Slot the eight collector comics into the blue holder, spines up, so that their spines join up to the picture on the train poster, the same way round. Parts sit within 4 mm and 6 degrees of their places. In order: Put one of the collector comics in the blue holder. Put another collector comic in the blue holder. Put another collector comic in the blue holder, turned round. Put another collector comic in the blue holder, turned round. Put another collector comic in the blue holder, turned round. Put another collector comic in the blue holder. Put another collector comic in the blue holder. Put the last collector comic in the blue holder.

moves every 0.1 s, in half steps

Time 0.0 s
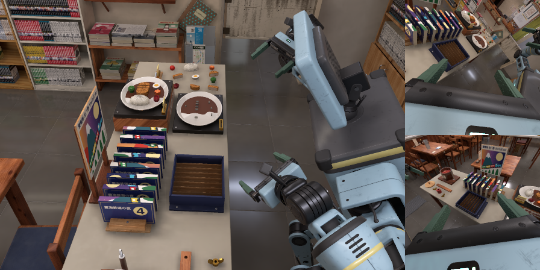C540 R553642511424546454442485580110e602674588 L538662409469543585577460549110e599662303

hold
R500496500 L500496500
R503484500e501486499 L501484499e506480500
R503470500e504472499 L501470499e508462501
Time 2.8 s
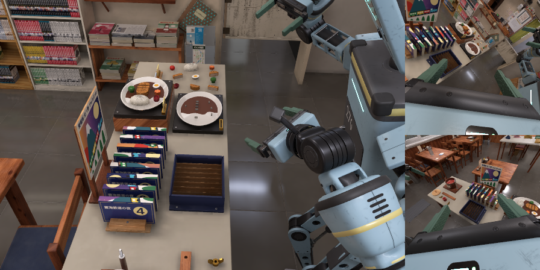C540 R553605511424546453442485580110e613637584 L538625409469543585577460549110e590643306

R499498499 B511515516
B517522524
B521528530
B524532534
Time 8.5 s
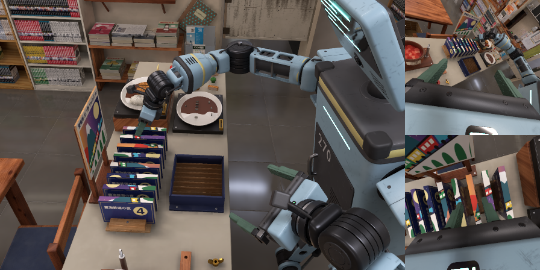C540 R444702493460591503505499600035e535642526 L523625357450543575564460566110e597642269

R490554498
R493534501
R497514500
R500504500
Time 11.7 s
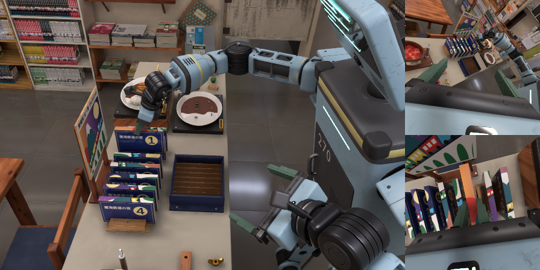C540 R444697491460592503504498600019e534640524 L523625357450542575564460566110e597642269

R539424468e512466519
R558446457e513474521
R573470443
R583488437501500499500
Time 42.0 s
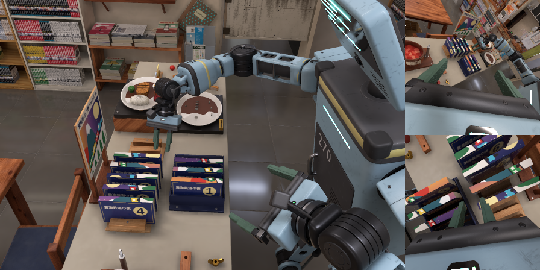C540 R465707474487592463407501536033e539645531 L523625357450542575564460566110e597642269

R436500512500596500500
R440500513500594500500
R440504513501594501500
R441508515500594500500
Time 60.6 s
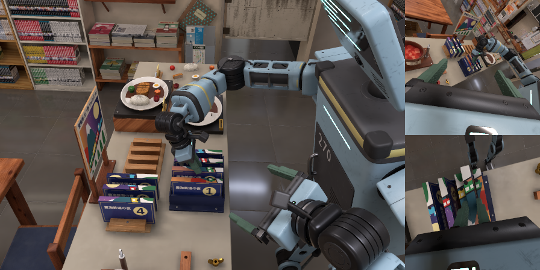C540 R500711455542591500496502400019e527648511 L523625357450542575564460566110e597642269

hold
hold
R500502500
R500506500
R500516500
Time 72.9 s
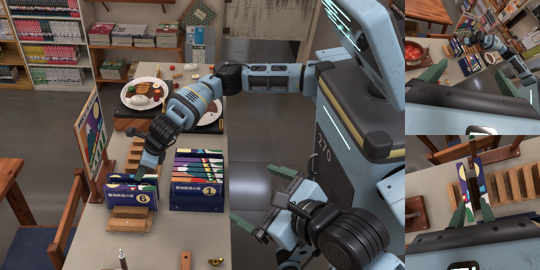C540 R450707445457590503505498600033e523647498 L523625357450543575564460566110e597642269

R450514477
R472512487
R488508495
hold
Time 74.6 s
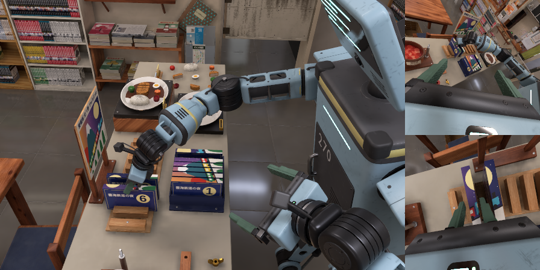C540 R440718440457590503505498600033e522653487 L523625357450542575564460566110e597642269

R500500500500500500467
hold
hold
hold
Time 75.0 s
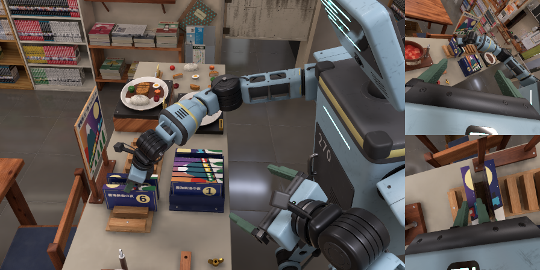C540 R440718440457590503505498600019e522653487 L523625357450542575564460566110e597642269

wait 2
R500494500
R500486500
R499460501
R500434500
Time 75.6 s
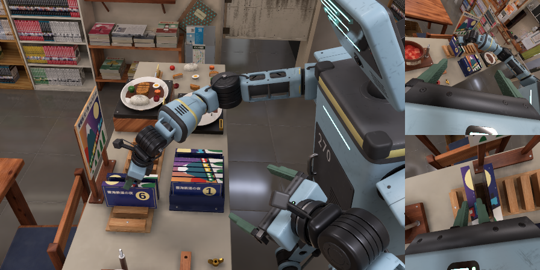C540 R440713440457590504505498600019e521651488 L523625357450542575564460566110e597642269

R503410500e493448517
R505398503
R515398511
R530412519
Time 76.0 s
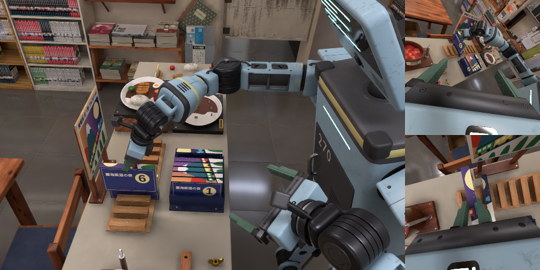C540 R441694441457590503505498600019e521640493 L523625357450542575564460565110e597642269

R553436536
R571460550
R584482559
R593494562
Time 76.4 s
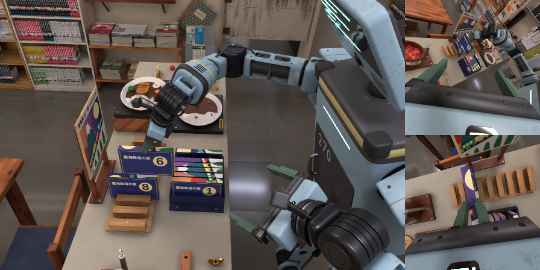C540 R458684452456590503505498600019e526635510 L523625357450542575564460565110e597642269

R594500564
R594502564
R594502564
R594504564e565496579
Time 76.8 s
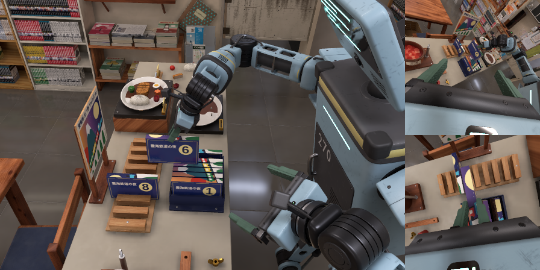C540 R478684466456590503505499600019e537636530 L523625357450542575564460565110e597642269

R593506562e569496575
R589508558e571500568
R572514548e562504555
R552518534
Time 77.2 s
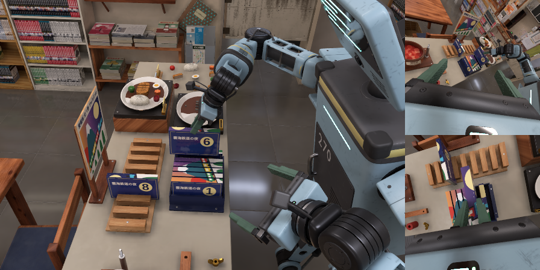C540 R495685477456590503505499600019e552635544 L523625357450542575564460566110e597642269

R530518519
R512510508
hold
hold
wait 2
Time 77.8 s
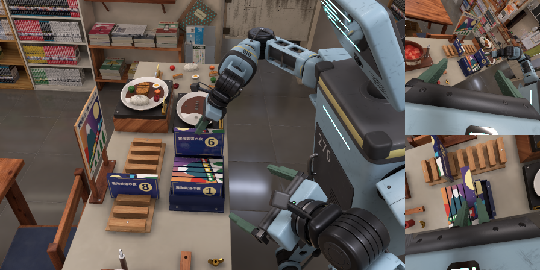C540 R498688479457590503505499600019e556636546 L523625357450542575564460566110e597642269

hold
R500506500
R500516500
R500540500
R500560500499500501500
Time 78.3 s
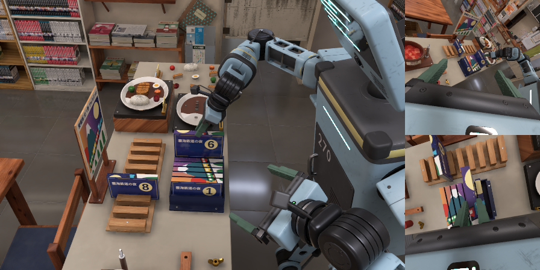C540 R498690479457590503505499600019e556638546 L523625357450542575564460566110e597642269

R501574501
R501574501
R501562499
R501544499e496510496
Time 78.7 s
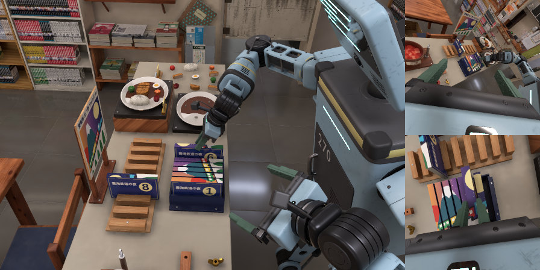C540 R498707479456590503505499600019e556645546 L523625357450543575564460566110e597642269

R500524500
R500508500
hold
R500500500
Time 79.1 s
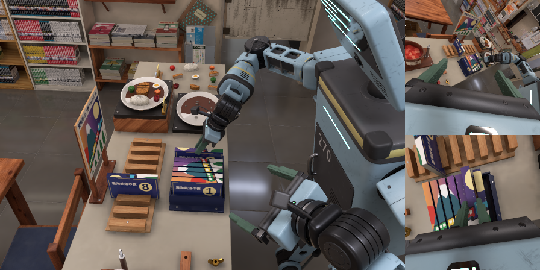C540 R498711479456590503505499600019e555645545 L523625357450542575564460566110e597642269

hold
hold
R500502500
R500506500
R501516499
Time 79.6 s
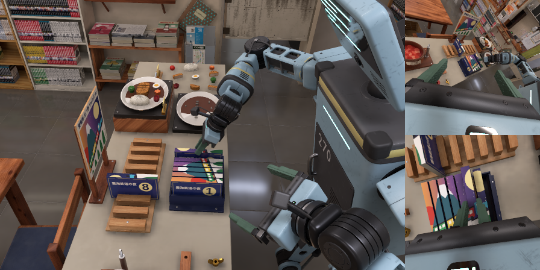C540 R498712479456590503505499600019e555645545 L523625357450542575564460566110e597642269

R501522499
R503518500
R500510500499500499514
R500504500
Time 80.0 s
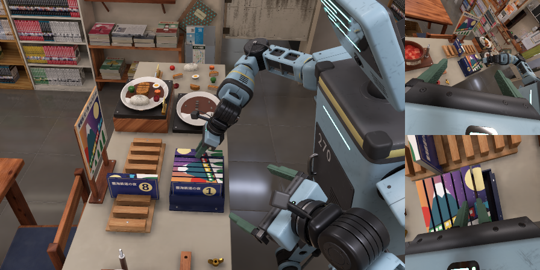C540 R498716479457590502505500600019e555647545 L523625357450542575564460566110e597642269

hold
hold
hold
hold
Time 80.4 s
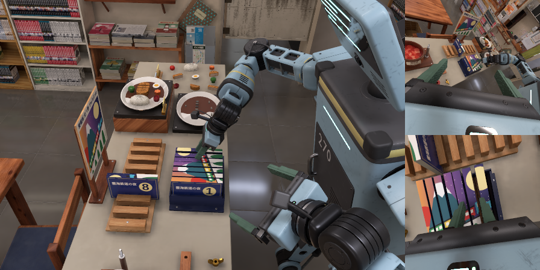C540 R498716479457590502505500600033e555647545 L523625357450542575564460566110e597642269

hold
hold
hold
hold
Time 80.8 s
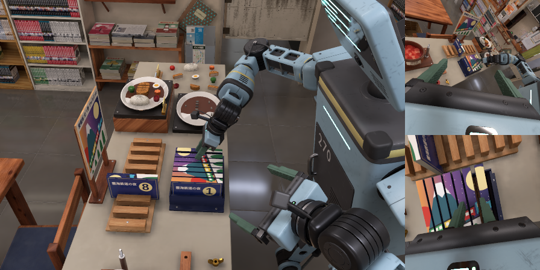C540 R498716479457590502505500600033e555647545 L523625357450542575564460566110e597642269

R500496500
R497490500
R492474497
R482462492
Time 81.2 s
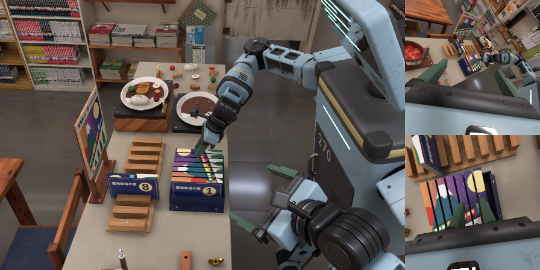C540 R497712478457590502505500600033e555646545 L523625357450542575564460566110e597642269

R461458481
R441464472
R420478464e443490451
R405490456
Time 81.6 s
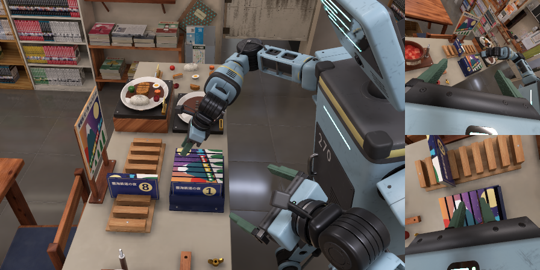C540 R483706472457590502505500600033e546644538 L523625357450543575564460566110e597642269

R398496454
R398500454501500499500
R398502454
R399502453
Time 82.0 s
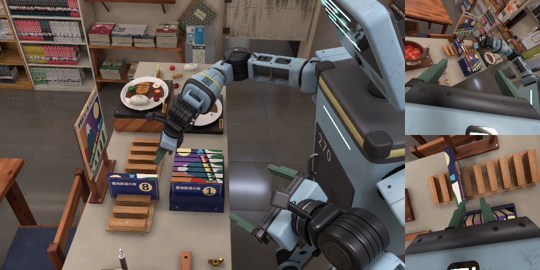C540 R461706462459591503505499600033e533645522 L523625357450543575564460566110e597642269

R402506456
R410508459e460502413
R430512469
R449512478
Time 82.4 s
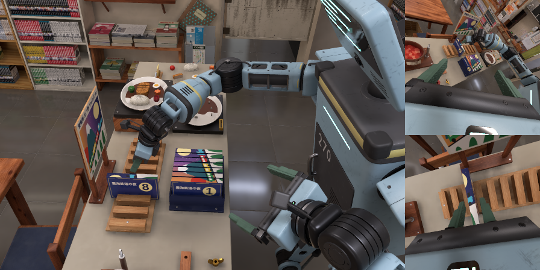C540 R443708454459591503505499600033e524646504 L523625357450543575564460566110e597642269

R472514490
R489508496
R497504500
hold
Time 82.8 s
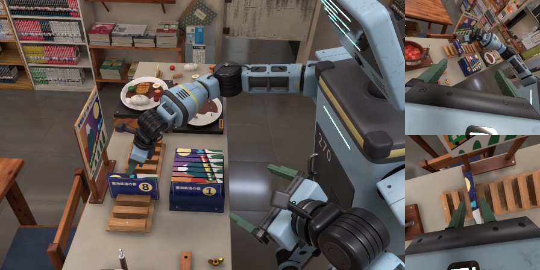C540 R441710453458591503505499600033e523647500 L523625357450542575564460566110e597642269

R500500500
hold
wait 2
R500508500
R500516500
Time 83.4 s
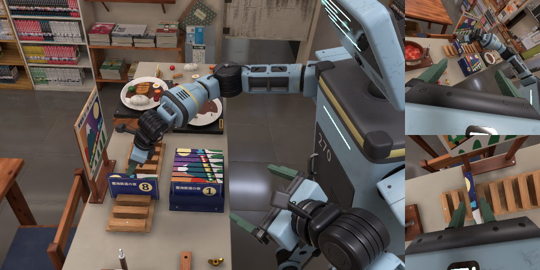C540 R441711453458591503505499600033e523648499 L523625357450542575564460566110e597642269

R500532500
R499542501
R500536500
R499518499
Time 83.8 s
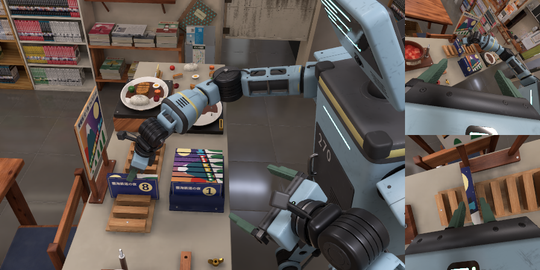C540 R441718453458591503505499600033e523651498 L523625357450543575564460566110e597642269

hold
hold
R501500499
R500500500500500500467
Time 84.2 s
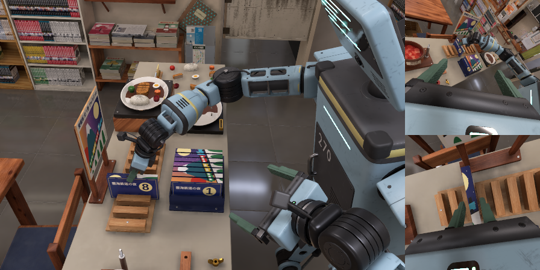C540 R441718453458591503504499600033e523652498 L523625357450542575564460566110e597642269

hold
R500500500
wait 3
R500496500
R500486500
